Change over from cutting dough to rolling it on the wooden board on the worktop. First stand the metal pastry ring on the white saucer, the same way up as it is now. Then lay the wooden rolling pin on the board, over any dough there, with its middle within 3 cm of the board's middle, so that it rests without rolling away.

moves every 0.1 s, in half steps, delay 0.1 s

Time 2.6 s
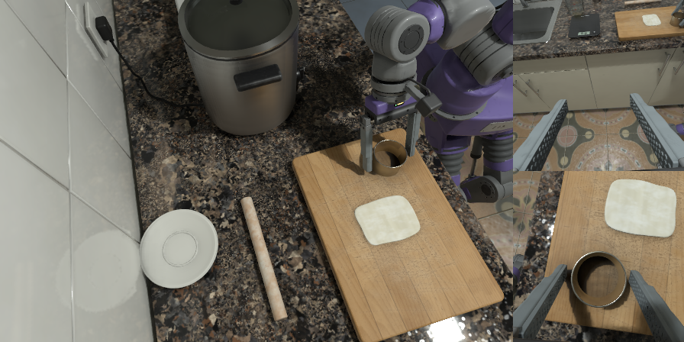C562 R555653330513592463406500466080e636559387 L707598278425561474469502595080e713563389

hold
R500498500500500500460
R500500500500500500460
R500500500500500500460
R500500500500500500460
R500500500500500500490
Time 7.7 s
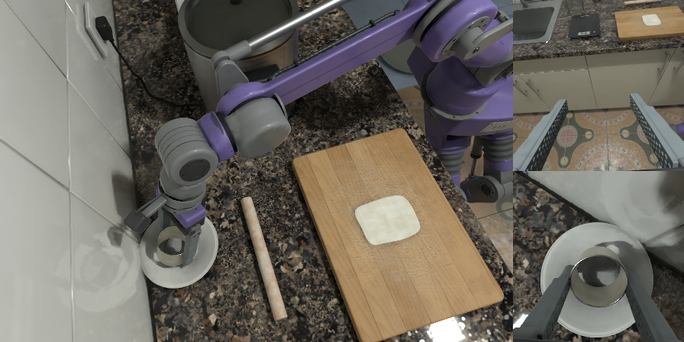C562 R452656291471592473431500572061e562589355 L708598278425561474469502595080e713563389

hold
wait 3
R500500500500500500520
hold
hold
hold
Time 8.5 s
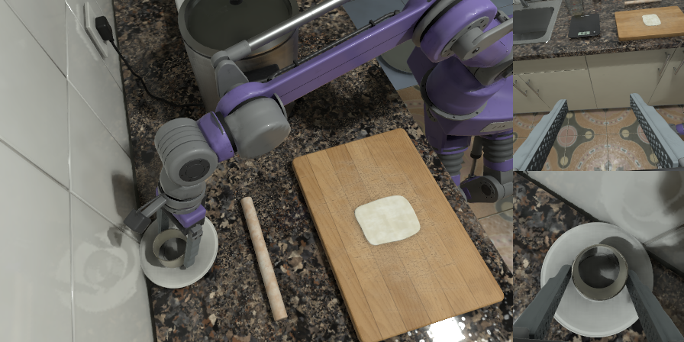C562 R452656291471592473431500572076e562589355 L708598278425561474469502595080e713563389

hold
hold
R507480504
R513458511
R516446514500498500500
R518442515500494500500
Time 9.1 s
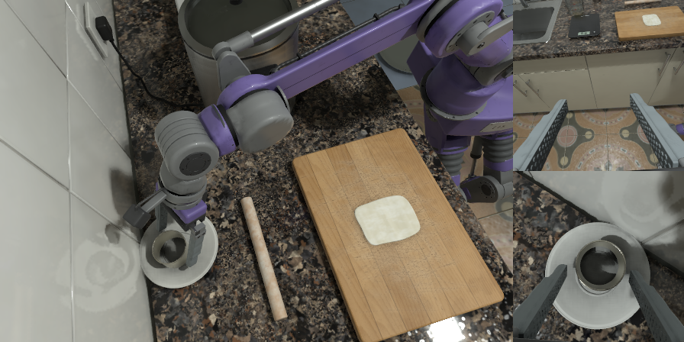C562 R453651292471592473431500572080e564587356 L707598278425561474469502595080e713563389

R521452511499484502500
R527464509497472501463
R534470507497466501500
R538476506499464502500
R545486505499464502500
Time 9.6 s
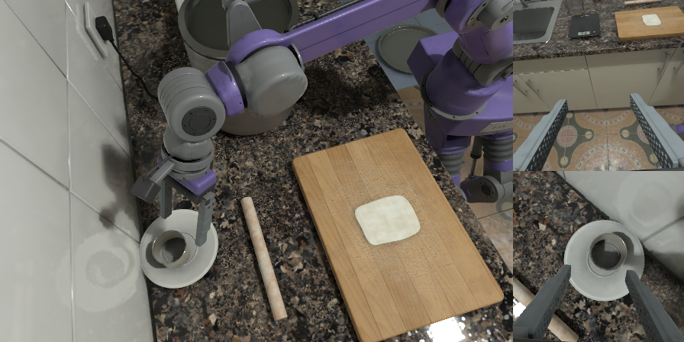C562 R461638295477591466416499555056e571579360 L707598278425561474469502595080e713563389

R548496501497464501500
R549504499497464501500
R549512499499464502500
R549514498499464502500
R549516498500464500500
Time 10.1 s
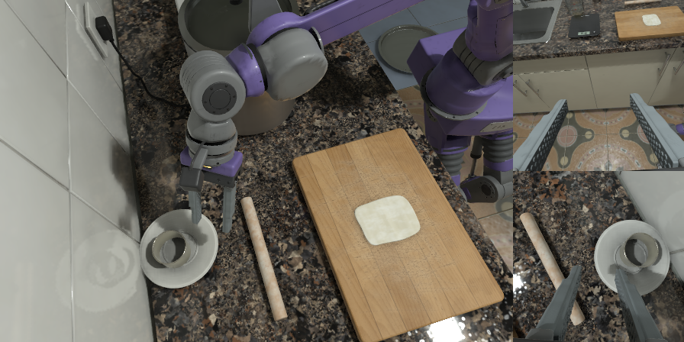C562 R473639295487590459404498526043e577574363 L708598278425561474469502595080e713563389

R547518497500464500500
R546520496499464502500
R544522496497464501500
R542524495499464502500
R530526491499468502500
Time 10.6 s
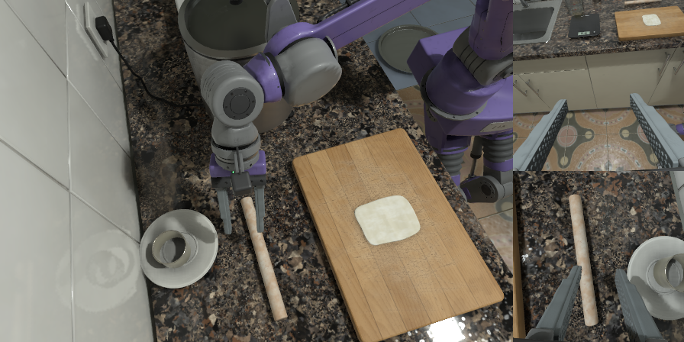C562 R486644294500590456400496492043e580571364 L708598278425561474469502595080e713563389

R518524489500474500500
R506514494500486500500
R503506499
hold
hold
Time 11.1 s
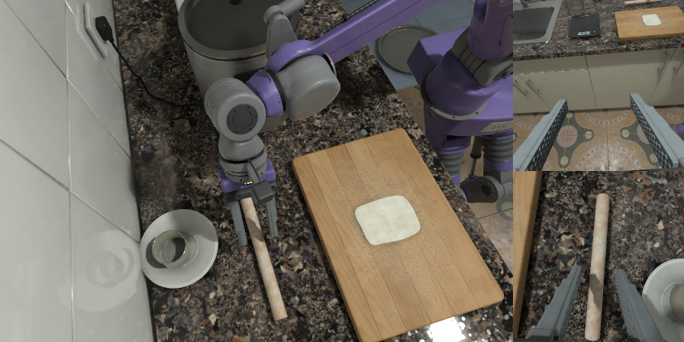C562 R491649293507590456404495473043e579572362 L707598278425561474469502595080e713563389

R501516492
R501532484
R503538480501498498500
R502536482
R501530485
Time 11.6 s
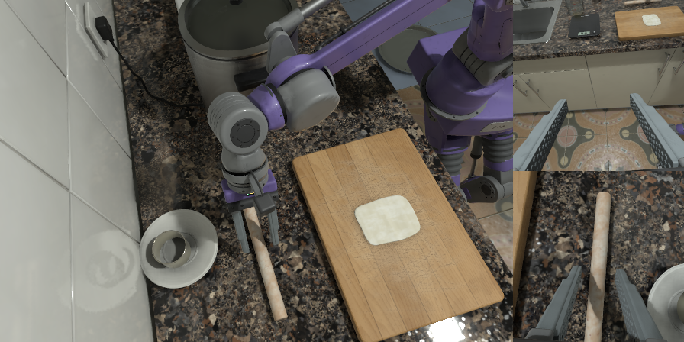C562 R492655289508590457404495472043e577575360 L708598278425561474469502595080e713563389

R501522490
hold
hold
R500500500500500500495
hold
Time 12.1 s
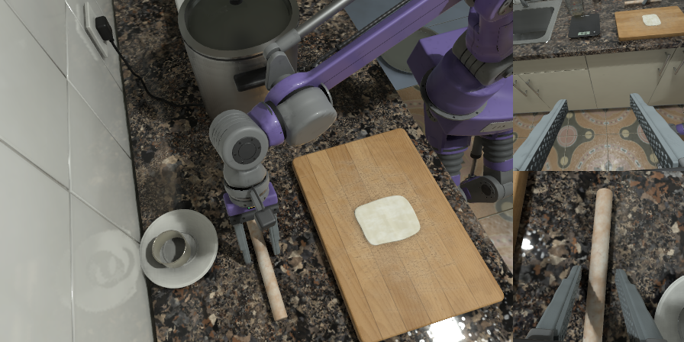C562 R492659287508590457404496472043e576576359 L708598278425561474469502595080e713563389

hold
R500500500500500500495
hold
R500500500500500500495
hold
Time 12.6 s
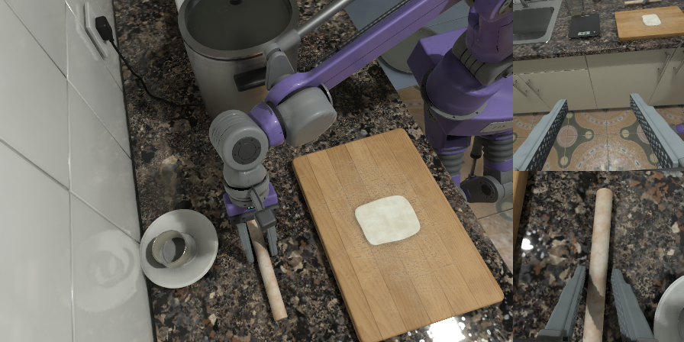C562 R492659287508590457404496472028e576576359 L708598278425561474469502595080e713563389

R500500500500500500495
hold
R500500500500500500495
hold
R500500500500500500495
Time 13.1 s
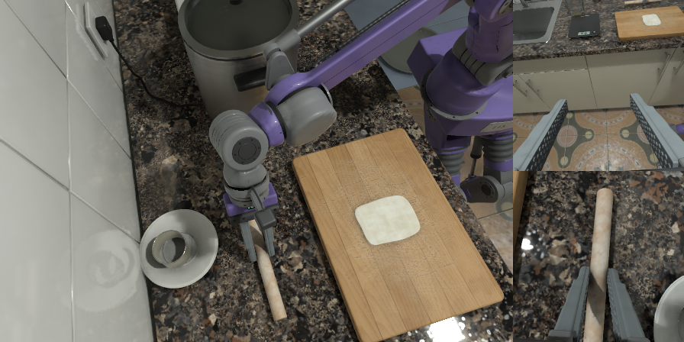C562 R492659287508590457404496472022e576576359 L708598278425561474469502595080e713563389

hold
R500500500500500500504
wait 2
R499480510
R499456523
R506434534
R519426538
R555444531
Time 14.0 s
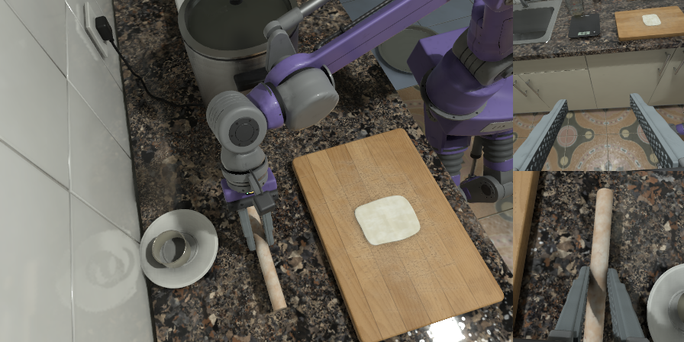C562 R492650292508590457404496472022e579573362 L707598278425561474469502595080e713563389

R588472521
R605488514
R608496511
R607500508
R607502508
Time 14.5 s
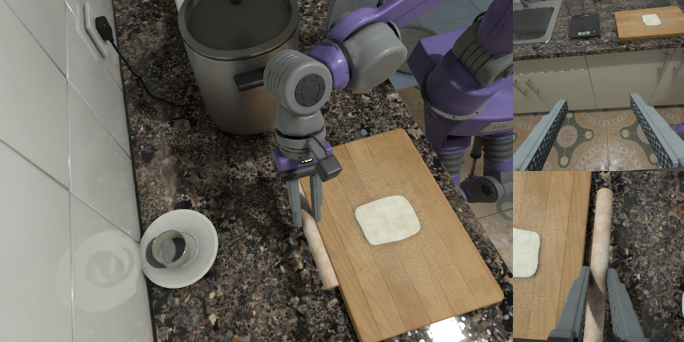C562 R518642298508590456404495473022e605561372 L708598278425561474469502595080e713563389

R607502508
R604502510500500500500
R590512509
R570526506
R543532504
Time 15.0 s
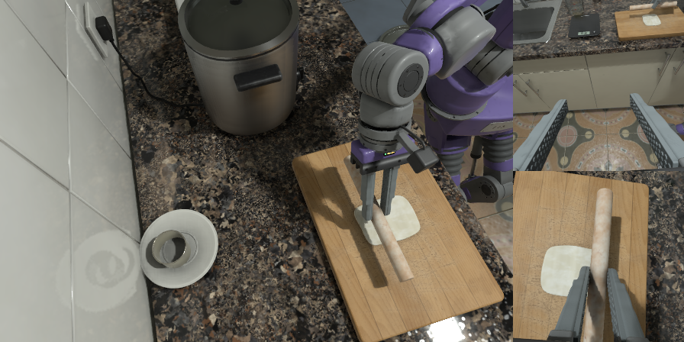C562 R546645300507590457404495473022e624558383 L708598278425561474469502595080e713563389

R522532503
R508520503
hold
hold
R500500500
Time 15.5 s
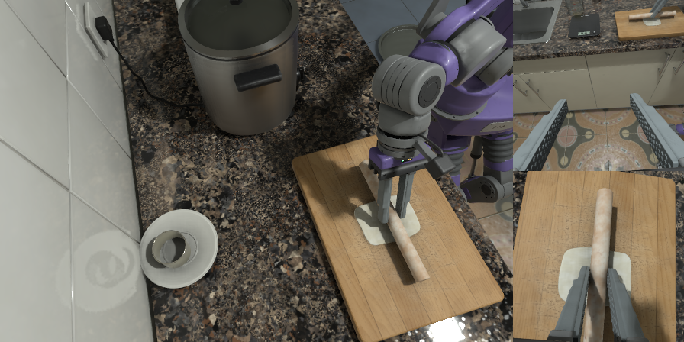C562 R550650301508590456404495473022e624558383 L708598278425561474469502595080e713563389

R500504500
R500508500
R500508500
R500508500
R500508500
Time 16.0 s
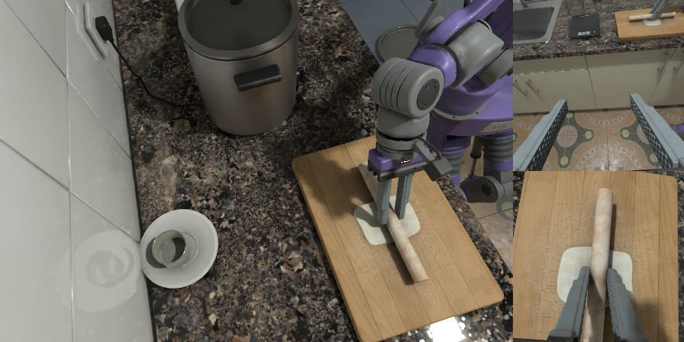C562 R550652301508590456404495473022e624558383 L707598278425561474469502595080e713563389

R500506500
R500504500
R500504500
R500506500
R500508500
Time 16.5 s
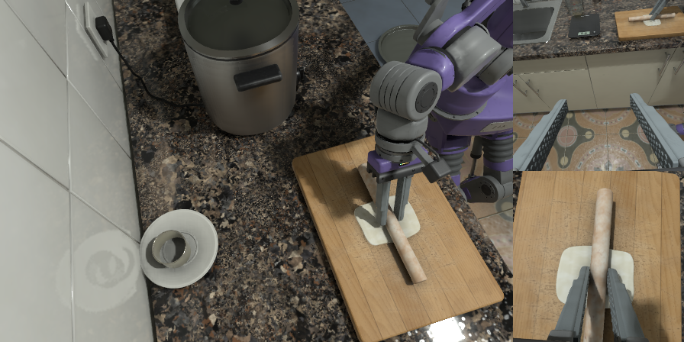C562 R550653301508590456404495473022e623558382 L708598278425561474469502595080e713563389

R500500500
hold
hold
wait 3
R500502500500500500515
hold
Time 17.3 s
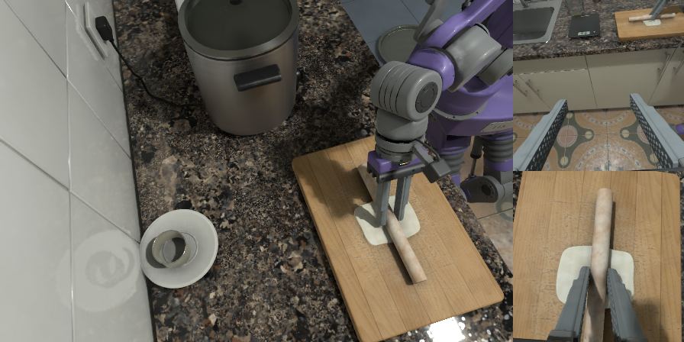C562 R550653301508590456404495473022e623558382 L708598278425561474469502595080e713563389

hold
R500500500
R499496502
R499478510
R497458520
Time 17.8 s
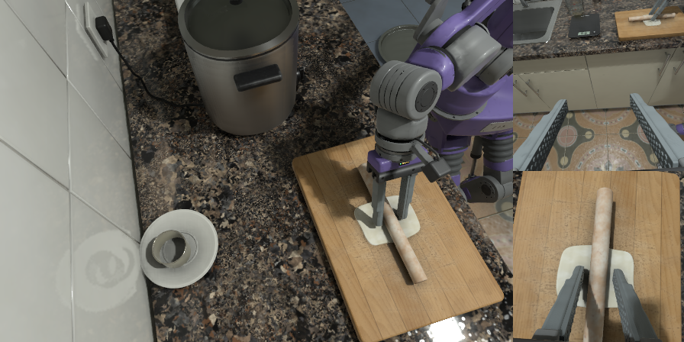C562 R550651302508590456404495473037e624558383 L707598278425561474469502595080e713563389

R495434532
R497418541500500500540
R509414543500500500540
R520420542500500500540
R521434537500500500532
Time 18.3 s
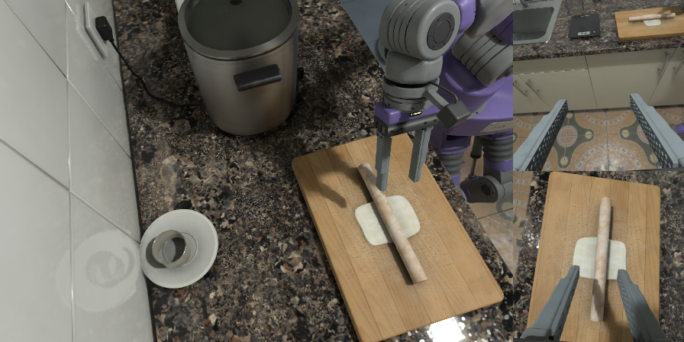C562 R551630313508590456404495473063e637559390 L707598278425561474469502595080e713563389

R519452525
R510474514
hold
R500500500
hold
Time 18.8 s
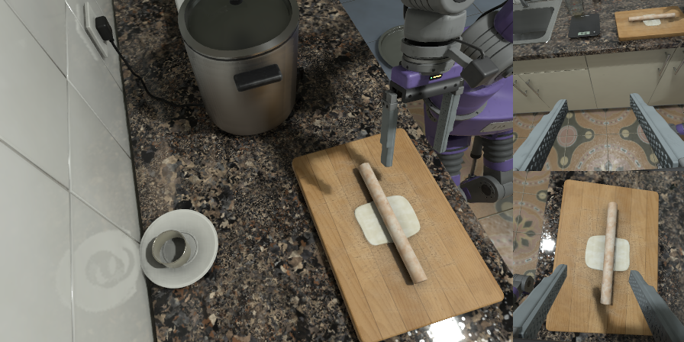C562 R554623316508590456404495473080e641561392 L708598278425561474469502595080e713563389

hold
hold
hold
hold
hold
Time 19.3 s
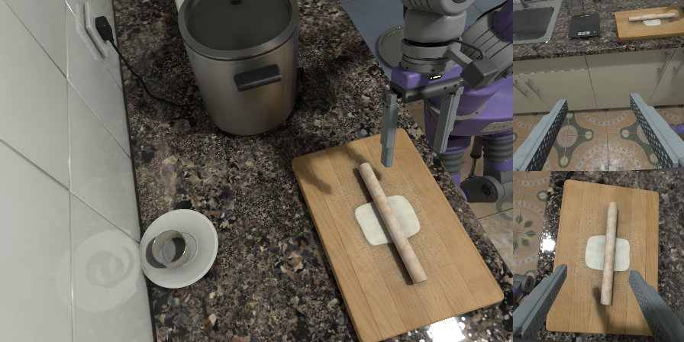C562 R554623316508590456404495473080e641560392 L708598278425561474469502595080e713563389

hold
hold
hold
hold
hold
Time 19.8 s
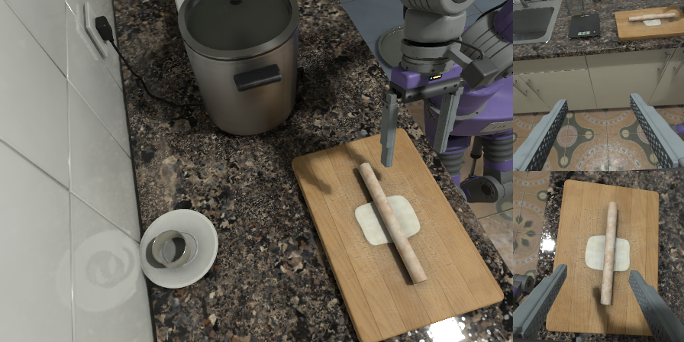C562 R554623316508590456404495473080e641560392 L708598278425561474469502595080e713563389

done
